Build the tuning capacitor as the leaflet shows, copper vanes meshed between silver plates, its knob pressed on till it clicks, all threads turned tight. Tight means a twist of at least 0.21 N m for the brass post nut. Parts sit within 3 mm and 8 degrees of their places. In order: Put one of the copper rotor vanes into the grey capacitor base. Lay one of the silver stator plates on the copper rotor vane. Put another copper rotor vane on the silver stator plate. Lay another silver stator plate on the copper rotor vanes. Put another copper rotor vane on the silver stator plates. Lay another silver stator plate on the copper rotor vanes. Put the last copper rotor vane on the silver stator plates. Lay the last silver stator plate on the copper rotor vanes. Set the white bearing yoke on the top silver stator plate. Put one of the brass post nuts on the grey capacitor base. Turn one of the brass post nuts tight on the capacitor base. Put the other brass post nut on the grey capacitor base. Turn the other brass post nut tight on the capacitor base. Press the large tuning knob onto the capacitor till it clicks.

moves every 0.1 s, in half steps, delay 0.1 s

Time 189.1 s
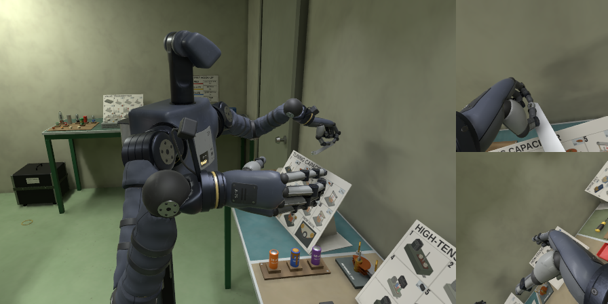C518 R527550379562504579579501438096t515488623i521606624m504606625r487607622l472604602e452622375 L604589539534593484412526461004t517467606i518441609m506456566r490459559l478459554e529589601

L534494394486512500500
L529494402488512500500
L525494416489510498500
L514496447
L506498480496502500500
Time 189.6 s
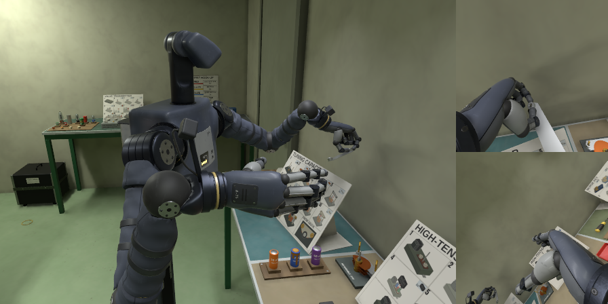C518 R528550378562504579579502438096t515488623i521606624m504606625r487607622l472604602e452622375 L612587513532590471408522467004t517467606i518441609m506456567r490459559l478459554e547598580

hold
hold
hold
hold
hold
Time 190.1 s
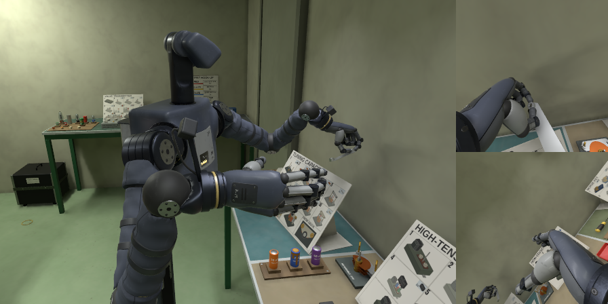C518 R528550379562504579579501438096t515488623i521606624m504606625r487607622l472604602e452622375 L613587512532590470408522467004t517467606i518441609m506456567r490459559l478459554e548598578

L498502496
L499506487502500501500e507494497
L498510477501500503500e511490493
L500514467500500504500e516490486
L497520456500500507500e521488478
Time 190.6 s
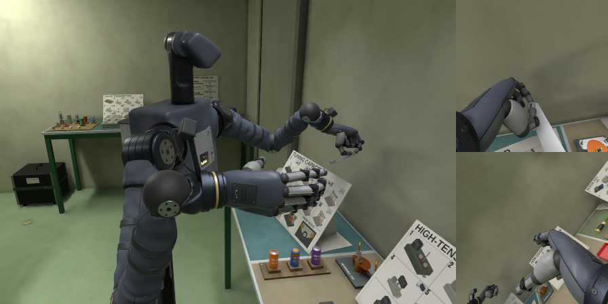C518 R528550379562504579579501438096t515488623i521606624m504606625r487607622l472604602e452622375 L612589509531590470408521467004t517467606i518441609m506456567r490459559l478459554e549597577

L494526446499498509500e525484471
L492528438499496509500e530482464
L490530434501494510500e534476458
L486534429500492512500e535470451
L482536424499488513500e537466445
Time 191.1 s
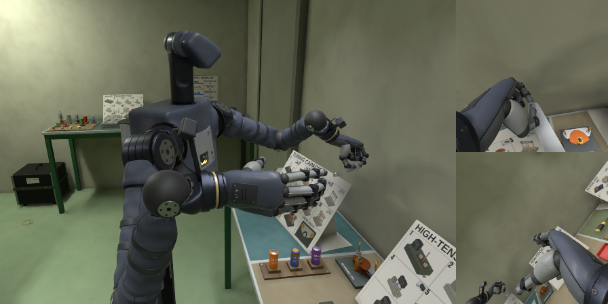C518 R528550379562504579579501438096t515488623i521606624m504606625r487607622l472604602e452622375 L610597493524593472408513464004t517467606i518441609m506456567r490459559l478459554e557593569

L479538425499484516500e538460439
L478538427498478518500e537454434
L478540434497472517500e534446431
L479540444495466518500e529442435
L485538457495460518500e524438439
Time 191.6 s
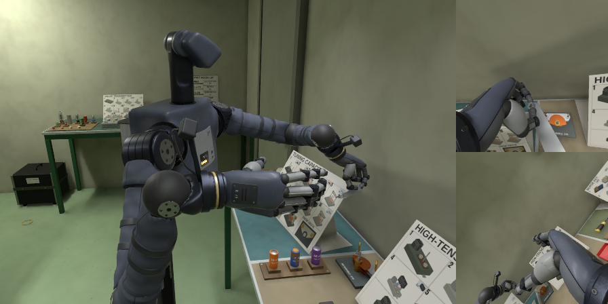C518 R528550378562504579579502438096t515488623i521606624m504606625r487607622l472604602e451622375 L604608473516595474416499446004t517467606i518441609m506456567r490459559l478459554e567581552

L493532474494454517500e518438450
L501524491492452516500e512438463
L508516503490454515500e507446474
L512508510491460514500e504450486
L514502516494466510500e503458492
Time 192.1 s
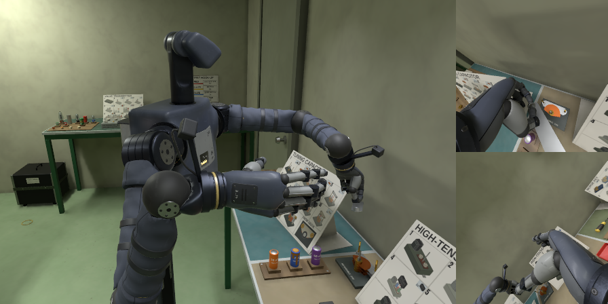C518 R528550378562504579579502438096t515488623i521606624m504606625r487607622l472604602e451622375 L604615469513595473447483417004t517467606i518441609m506456567r490459559l478459554e571565540

L515498514494474506500e501472498
Re500498504 L511496509495482504500e500482500
L505498508498490503500e500492500
L501500503e500498500
Le500500500
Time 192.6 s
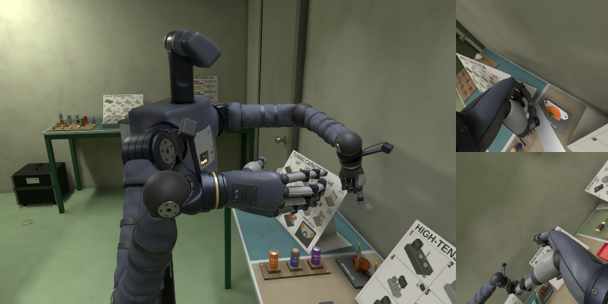C518 R528550378562504579579502438096t515488623i521606624m504606625r487607622l472604602e451622375 L607615472513595472464478409004t517467606i518441609m506456567r490459559l478459554e571558539

hold
hold
L508532505508492503500
L517568511516482505500
L523592512520476506500
